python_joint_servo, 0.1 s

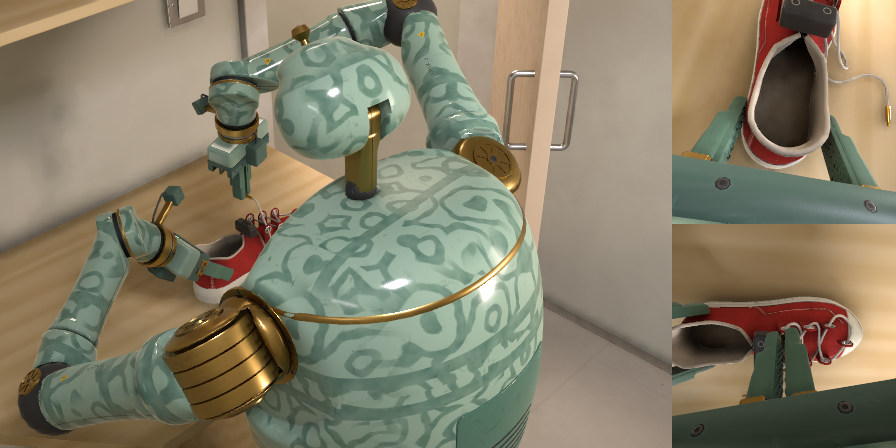R joints 128 34 -121 107 -103 88 27, 486 -181 148, 12 -9 -99, 20 -97 11, 5. L joints 61 18 -62 94 -120 75 -55, 464 -82 59, -4 -74 -67, -100 6 0, 63. Torso joints 327. Base. Camera -557 746 1041, 55 -61 -57, -75 -66 -1
right.servo_j([2.235, 0.595, -2.107, 1.865, -1.797, 1.529, 0.478])
right.gripper.move(0.005)
left.servo_j([1.073, 0.309, -1.077, 1.635, -2.097, 1.313, -0.959])
left.gripper.move(0.063)
torso.move(0.327)
base.move(0.000, 0.000, 0.000)

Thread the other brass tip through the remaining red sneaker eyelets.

right.servo_j([2.321, 0.529, -2.141, 1.870, -1.849, 1.517, 0.324])
right.gripper.move(0.000)
left.servo_j([1.075, 0.310, -1.076, 1.638, -2.097, 1.314, -0.957])
left.gripper.move(0.054)
